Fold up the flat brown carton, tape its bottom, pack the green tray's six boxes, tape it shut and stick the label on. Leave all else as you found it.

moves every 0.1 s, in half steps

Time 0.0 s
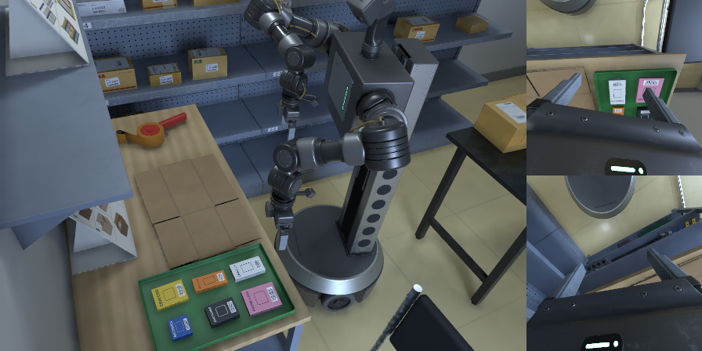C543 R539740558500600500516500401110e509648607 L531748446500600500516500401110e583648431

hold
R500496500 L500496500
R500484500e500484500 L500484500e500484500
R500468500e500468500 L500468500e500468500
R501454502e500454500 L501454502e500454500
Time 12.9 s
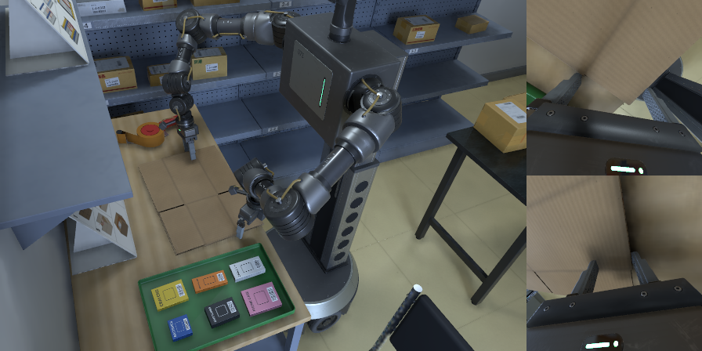C543 R447781564513596476455528585060e445677629 L510783479489599509558499581110e533695417

R505494490
R506480489 L502504499
R506470487
R508464486 L500504500
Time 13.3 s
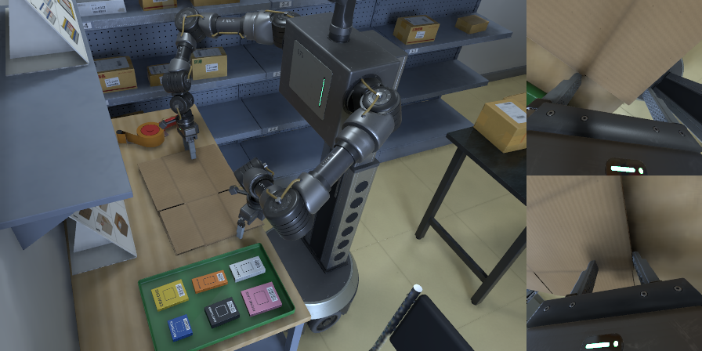C543 R447778563513596477455527585062e444675629 L510783479489599508558499581110e533695417

R508464486 L498504501499500503500
R508462488 L497504503
R506464489
R506464489 L496502506
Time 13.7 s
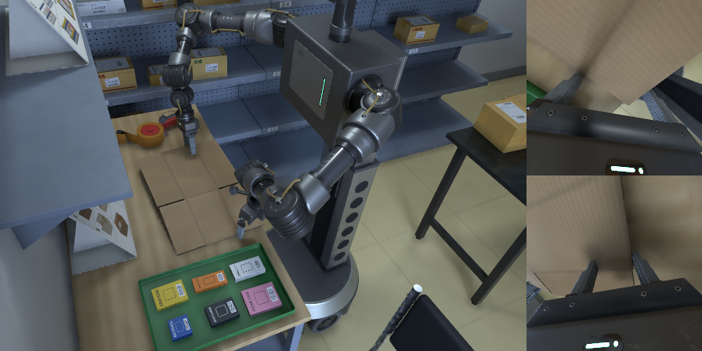C543 R448771562513596477454526585062e444671629 L510783479489599508558500581110e533695417

R506462489 L497500508501502502500
R508458486 L495500508504506505500
R509448484 L494498511510514509500
R510438481 L494496513517524515500
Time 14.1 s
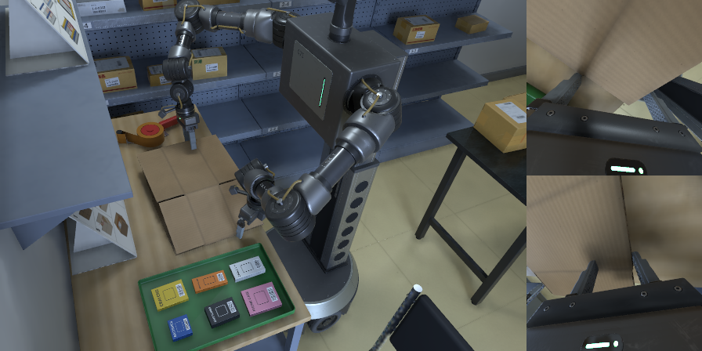C543 R449764560513596477455527585062e444667630 L510783480488599511560499580110e534696416

R513434478e497462497 L495494515522530519500
R514442475 L498494516527532524500
R513452478 L494496513527532526500
R511458479 L496496512530532527500
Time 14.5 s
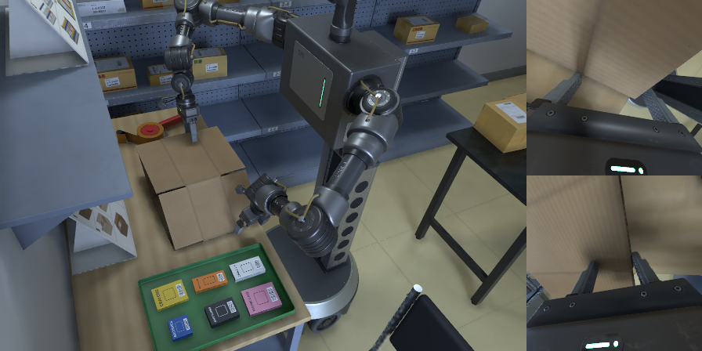C543 R451752557513596476455527585061e443660629 L510782481478593528575497566110e549699407

R511460479 L492496514532530526500
R513462478 L491496516534526527500
R516462475 L488496520536520527500
R517464472 L488496524540516525500
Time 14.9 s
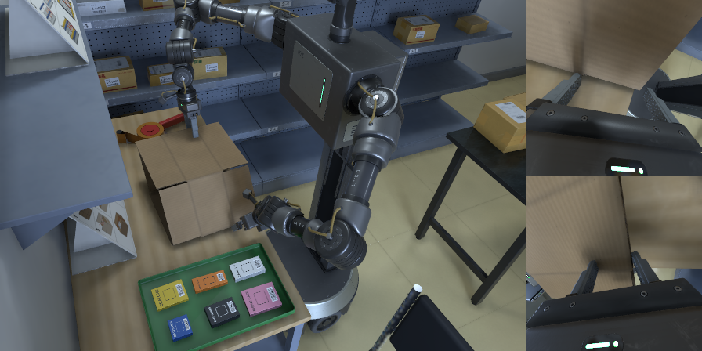C543 R453744553513596476455527585061e443656627 L508782483469580551585499553110e565703401

R519464465 L485494527540512525500
R522468457503500501500e487470449 L484494530540508525500
R527472449505500502500 L483494533534504521500
R532482440508498505500 L484496532525502514500
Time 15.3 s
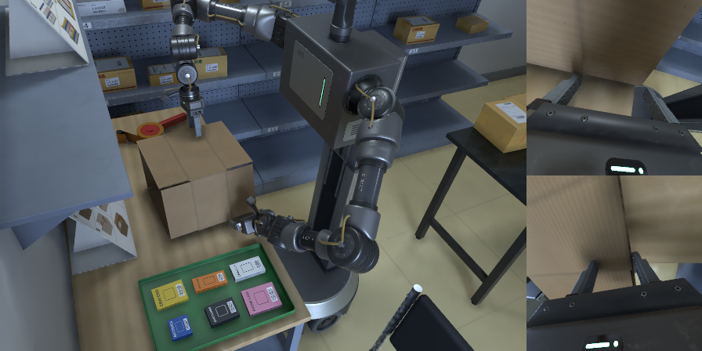C543 R457737545512597477455526585062e440650618 L505781489461559571588500548110e573709403

R537494434510498505500 L488496524
R538508432511498506500
R539518434511500506507 L498490490501502502460
R537528436513500506500 L500478466
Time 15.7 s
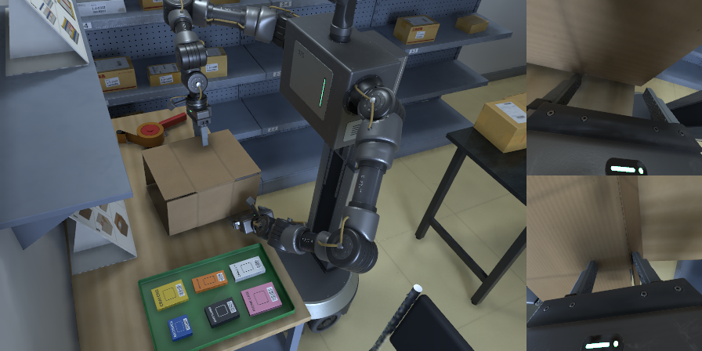C543 R464736531509598482454520586063e438648598 L504781491460554574588499548110e573711404

R534536439516500507500e507506375 L498468441501500502500e518458469
R531534441513500506500e513508385 L500466427
R526536451511500506500e517514401 L498468423
R521536460508500505500 L491472428
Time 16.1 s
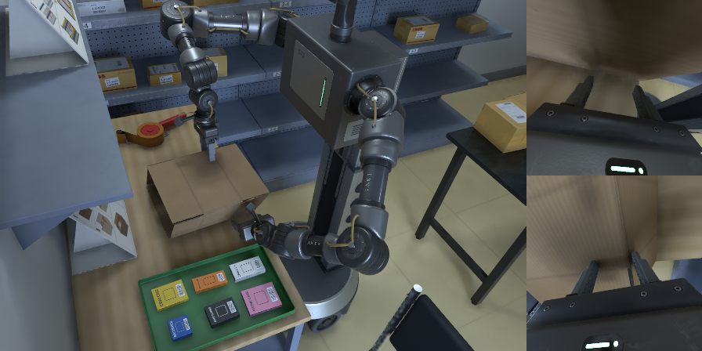C543 R471742519505599490453511587061e440650576 L504774478460553575588500548070e577702398

R516534470 L489476438
R513530473505500502500 L486476443
R511522479 L491484456
R508514486 L495490472
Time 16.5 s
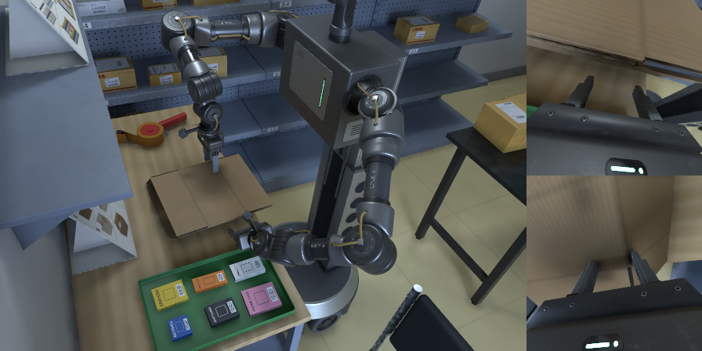C543 R474747513504600493453508588060e443654565 L502769466460553575588500548070e580697395

R504506494 L499498487
hold
R500500500
hold
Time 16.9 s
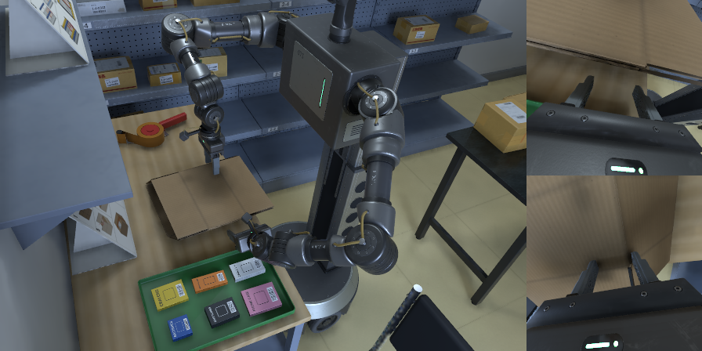C543 R475748513504600493453508588060e443655564 L502769465460553575588500547070e580696395

hold
hold
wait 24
R497494503497500499500 L500498500
R477466524484500491500 L496496500
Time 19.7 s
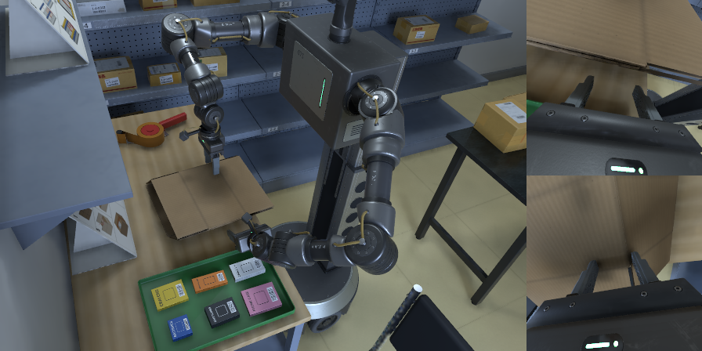C543 R474748513504600493453508588060e443654565 L502769465460553575588500548070e580696395

R456434547465500481500 L491492499
R441422570451502478500 L486486503505500502500
R437430580444502477500 L481482507508500505500
R438444584442504478500e530534754 L478482509514500508500
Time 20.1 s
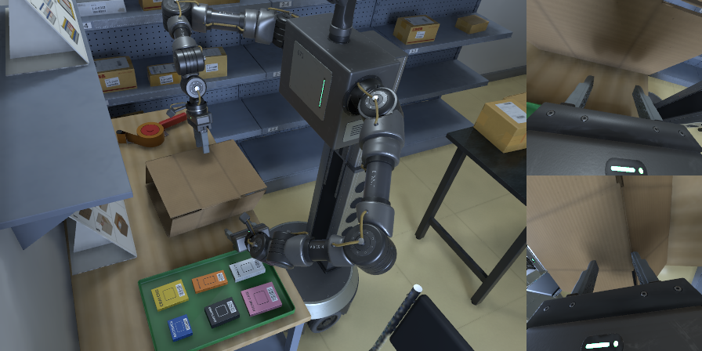C543 R464735524516592465457539581060e438654605 L499767465459550576588500548070e579696395

R438456582442504478500 L475482508519500510500
R434472584442506478500 L473480508522500513500
R431488587442508478500 L471480513524500512500
R429500592442510478500 L466472518525500514500
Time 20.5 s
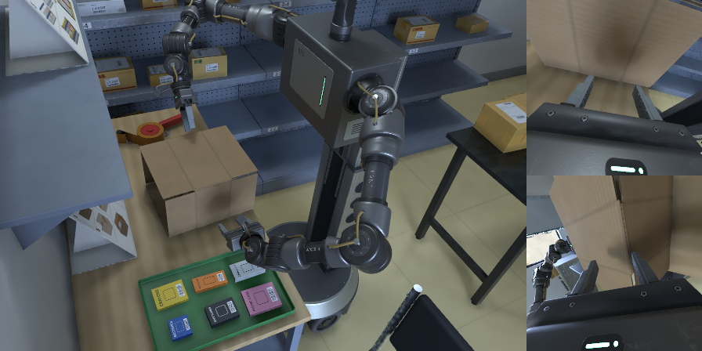C543 R452728540527568432468573561060e451663646 L494763466456536582588500547070e577699397

R429514592442510478500 L465472520527500515500
R435538581442510478500 L464468523530500516500
R446558564446508478500 L464468525529500514500
R458580546453506480500 L465466526527498513500
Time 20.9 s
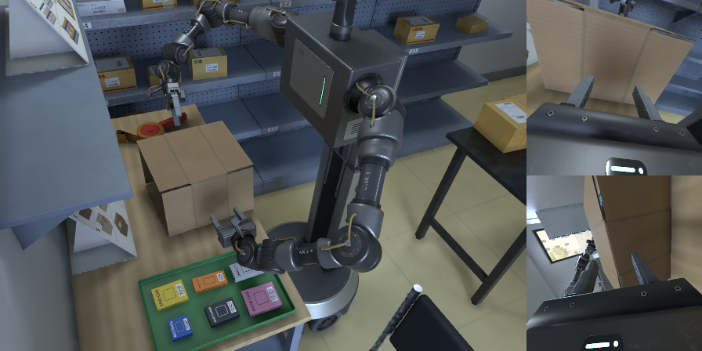C543 R439734556530533410485594530060e461674657 L487757471454515587588500547070e574706402

R470586533460506481500 L467468526524498512500
R484570519471504486500 L478478521517500511500
R494540511484502491500 L489486511509500507500
L499494503
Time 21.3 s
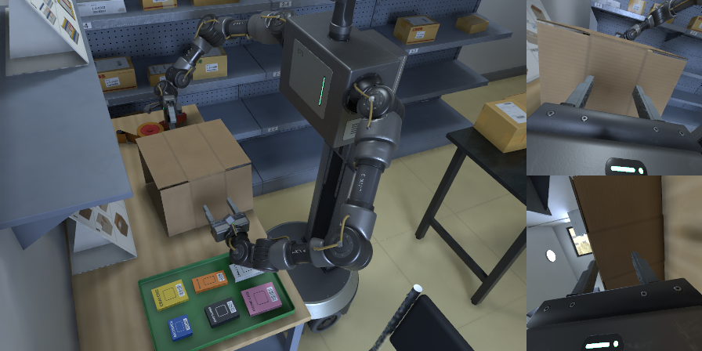C543 R434747561530511405495599510060e462690652 L482752475453501588588500547070e571711406

L500498500502500499500
R501502497500502500500
hold
R500502500
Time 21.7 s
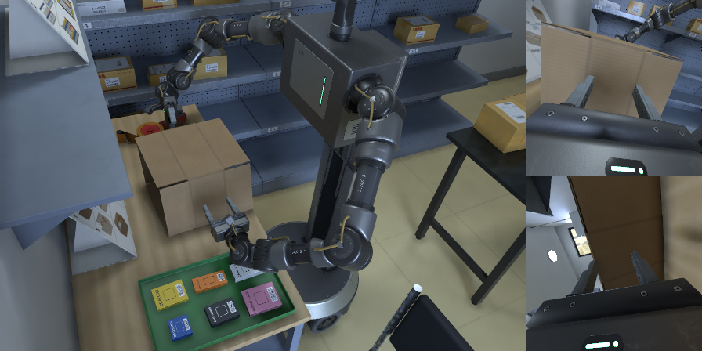C543 R434748561529510405495599509060e462691652 L482752475453500588588500547070e571712406

hold
hold
L502500499
R503502492497500499500 L497498508
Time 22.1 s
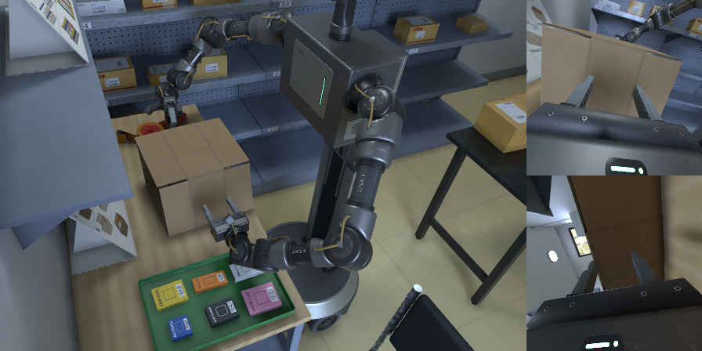C543 R434748561529510405495599509060e462691652 L482752475453500588588500547070e571712406

R510506477492500495500 L482494531
R518510463486500492500 L469490548
R519510460487500494500 L468490551
R516506464490502495500 L474492542
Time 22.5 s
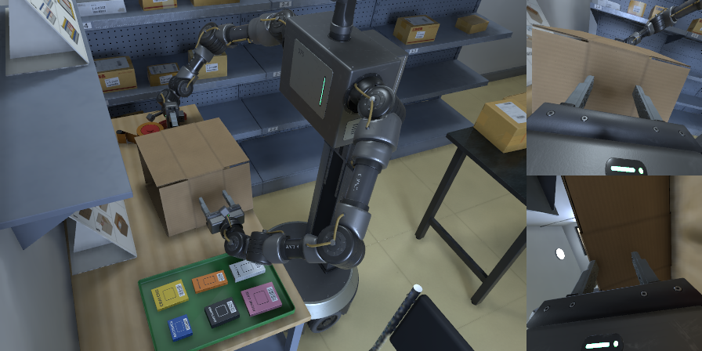C543 R437749555530502405499600502060e463697648 L477750483453500588588500547070e566713409

R514502471 L483496533
R514500475 L488498524
R511500479 L491500521
R509492479501500497500 L492490518502500499500
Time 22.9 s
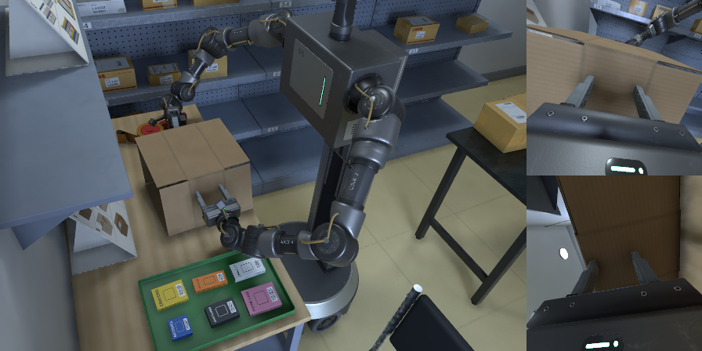C543 R439749551529500404500600500061e463700647 L474749487453500588588500547070e564714411

R510470477505498492500 L491468514504502494500
R508450476511500483500 L491446504509502484500
R503440475517500472500 L492434490516502470500
R505440468521500460500 L494438485523502459500
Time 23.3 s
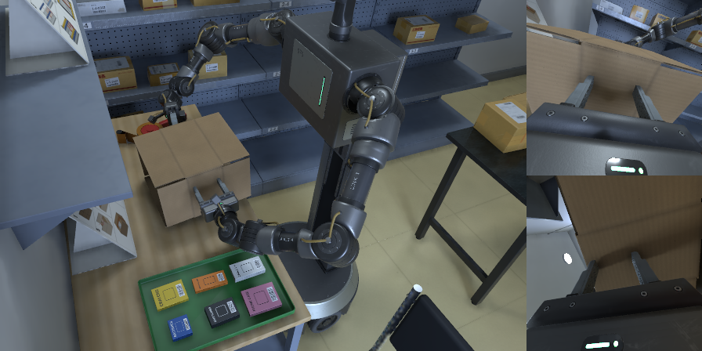C543 R439742548529502404511599506060e463695650 L473741487453501588588488546070e564711408

R505444464524500452500 L492442479527502453500
R504452462525502449500 L491450478528502450500
R506462461526502447500 L491458476527502449500
R509472462526502447500 L493468477526502447500
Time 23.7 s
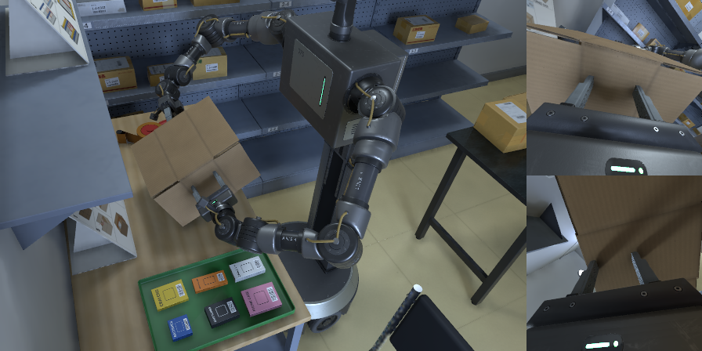C543 R439732542529509405544587522060e461689651 L472732480455500589578451540070e566708405

R511480461525502447500 L495478476526502447500
R512490459525502447500 L497488475526502447500
R512498459524500446500e480502471 L499498475526502447500
R513508463524500446500 L498508477525502447500
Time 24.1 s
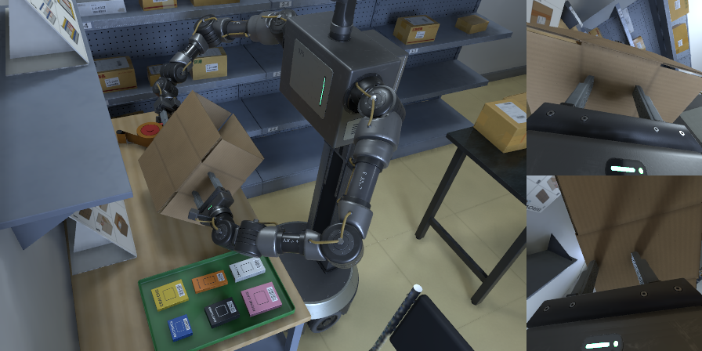C543 R440730537531515406569565533060e458689648 L472729475456500590558424529070e566707404

R514520464526502445500 L498518479525502447500
R515528466526502447500 L499526481525502447500
R516534468525502447500 L502534482525502447500
R515540473522500451500 L501538487522502451500
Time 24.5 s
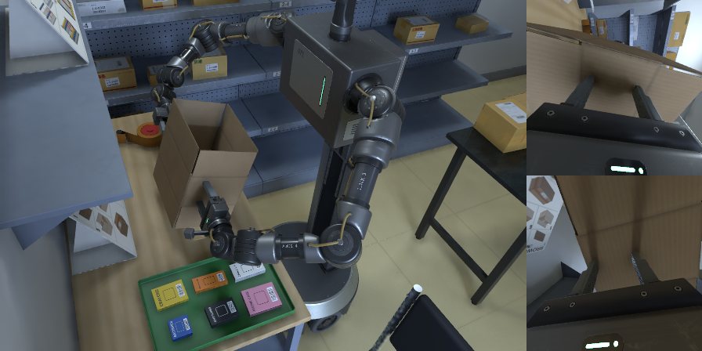C543 R442735532536518409587529540060e456692642 L472733469458500591527404512070e566708405

R513546478518500459500 L500544494518502459500
R509544486513500472500 L498544501513500472500
R509538490507500484500 L498538507507500484500
R504526499503500492500 L501524504503500492500
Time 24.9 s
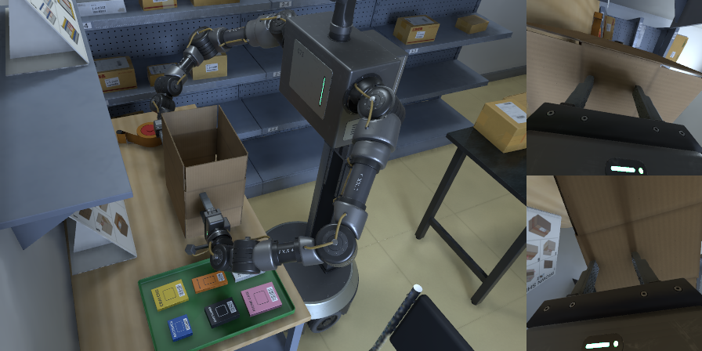C543 R443744529540519411591501541060e455697637 L472743466458500591501400500070e564711408

R497510514 L508508488
R490490530503496503540 L516496475500500496540
R484464541506490515540 L526482466504498488500
R484432541510482526540 L533468474510498475500
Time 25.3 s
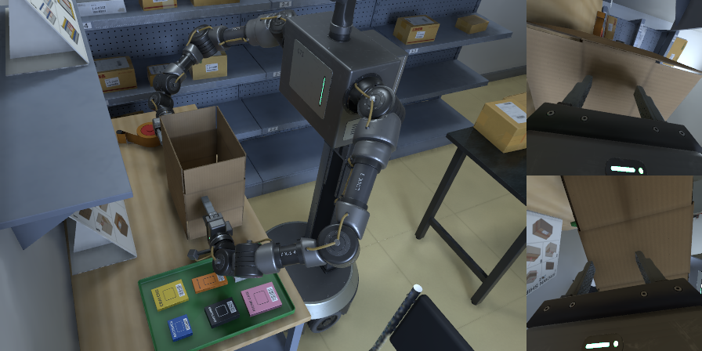C543 R442743534542522412590503544080e455693638 L475743462458500591496400499082e566710406

R489406539515474537530 L539458485516496459500
R492390535516470545500 L538450494518496448500
R493390533518466551500 L537450503521496443500
R494396528518466553500e478380493 L535450508521494443500
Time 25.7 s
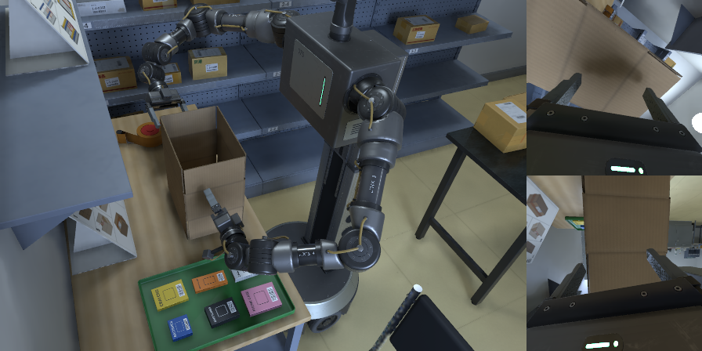C543 R439723541548543424576522561110e450672641 L482733460456504590464408487110e577708402

R498408518518466551500 L533454513519494445500
R502420506520464550500 L528456513519496443500
R506436493520464550500 L527458513521496443500
R508448482521462548500 L527458513521496443500
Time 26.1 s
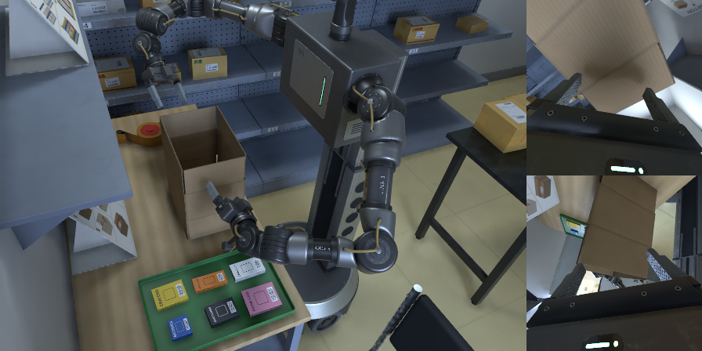C543 R439707543544568442549536579110e446653636 L488725463455509589433431473110e585707400

R513462473521462548500 L528458513521494443500
R517470466521462548500 L530458512521494443500
R518482463521462548500 L530460512521496444500
R518486459522462545500 L530460512521496444500e515478488
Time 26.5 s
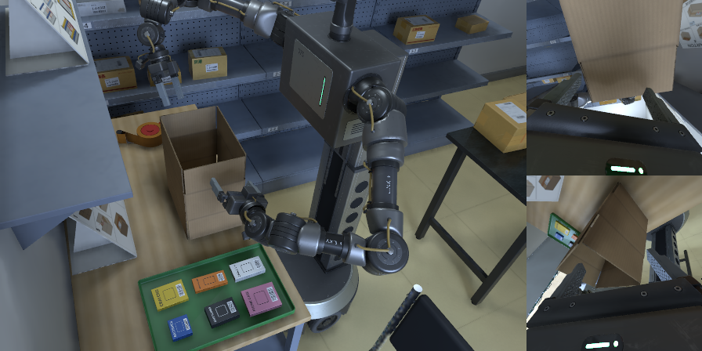C543 R442700537531587462515535593110e443639622 L494716466456514589414466463110e590705399

R517490457522462545500e501418403 L527460513521496443500
R517494457522462545500e509418402 L521468511518496452500
R517494457521462548500e520416396 L512480508511498472500
R516496457520464546500e528420395
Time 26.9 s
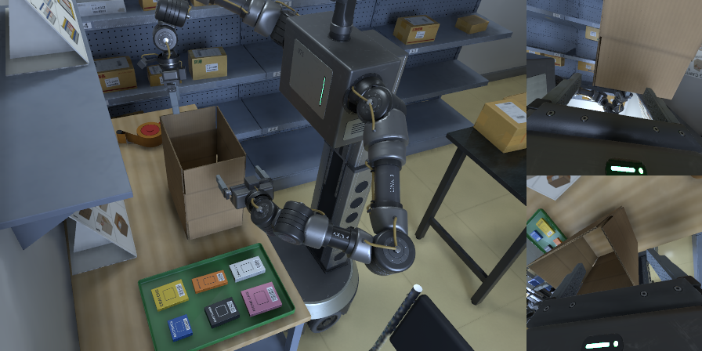C543 R446699528509598482480520596110e444623602 L498710468459517589409500458110e592702397

R514496460519468544500e534428399
R512496470516472537500e535440413 L500500500500500500500
R507498480511482524500e529458442 L500500500
R502498493505492513500e519474471
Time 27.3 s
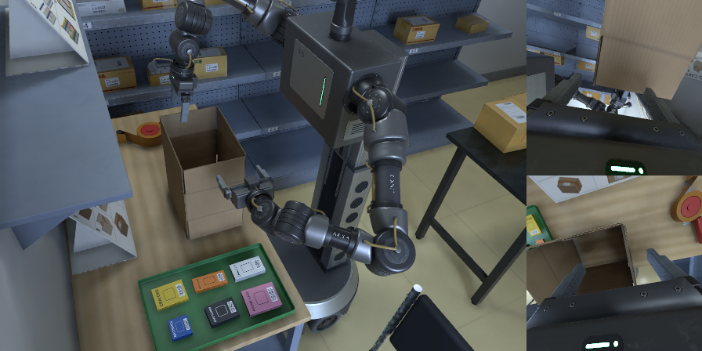C543 R448698522487599492460502592110e451611585 L499710468459517590409500458110e592702397

R500500500
hold
hold
hold
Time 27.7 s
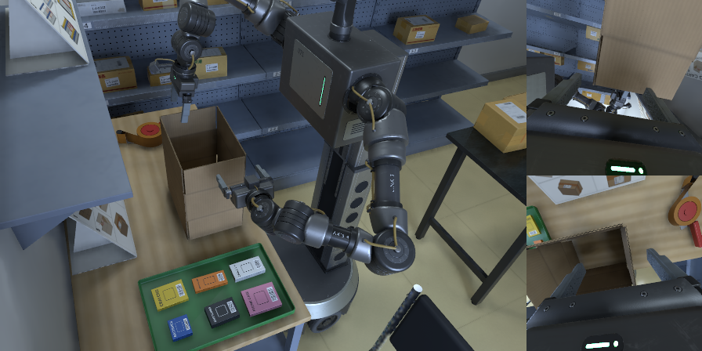C543 R448698522484598493458500591110e452609584 L498710468459517589409500458110e592702397

R507526495 L495504515
R512550491 L489508532500502500500
R514560486 L483510545
R513550478 L480512547
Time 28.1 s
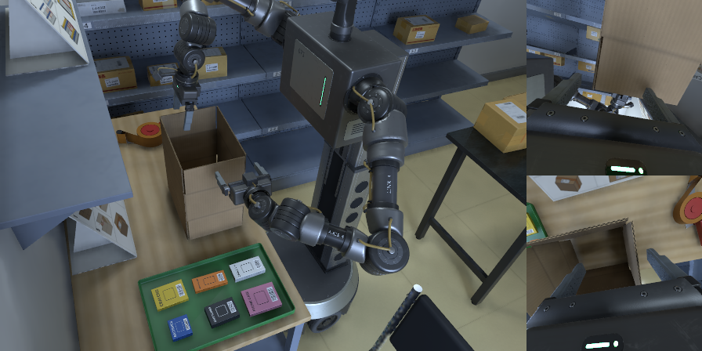C543 R450706520484598493458500591110e450614580 L497711473460517590409500459110e588705399

R517534466500502500500 L478512549
R523520455 L479512551
R525516447e511508444 L481518550
R525522447e512512444 L481528550
